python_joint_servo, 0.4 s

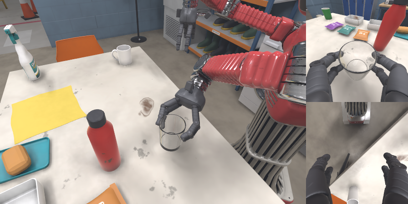R joints 111 7 -69 70 96 -115 -23, 544 1 196, -1 0 -100, 0 100 0, 126, tips 18 -74 147, 18 74 147, -18 74 147, -18 -74 147. L joints -31 132 34 128 -113 106 48, 471 456 108, 24 83 -50, 96 -28 0, 70, tips 19 44 146, 18 -42 147, -18 -40 146, -18 42 146. Torso joints 315. Camera 402 799 532, 27 -70 -67, -94 -35 -1
right.servo_j([1.943, 0.123, -1.207, 1.228, 1.670, -2.012, -0.402])
right.gripper.move(0.126)
right.move_thumb(0.018, -0.074, 0.147)
right.move_index(0.018, 0.074, 0.147)
right.move_middle(-0.018, 0.074, 0.147)
right.move_ring(-0.018, -0.074, 0.147)
left.servo_j([-0.548, 2.310, 0.586, 2.227, -1.975, 1.844, 0.841])
left.gripper.move(0.070)
left.move_thumb(0.019, 0.044, 0.146)
left.move_index(0.018, -0.042, 0.147)
left.move_middle(-0.018, -0.040, 0.146)
left.move_ring(-0.018, 0.042, 0.146)
torso.move(0.315)

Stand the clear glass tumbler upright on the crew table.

right.servo_j([1.942, 0.124, -1.207, 1.229, 1.670, -2.011, -0.402])
left.servo_j([-0.379, 2.333, 0.331, 2.293, -1.763, 1.852, 1.085])
left.gripper.move(0.055)
left.move_thumb(0.019, 0.026, 0.144)
left.move_index(0.018, -0.010, 0.140)
left.move_middle(-0.018, -0.010, 0.140)
left.move_ring(-0.018, 0.009, 0.139)
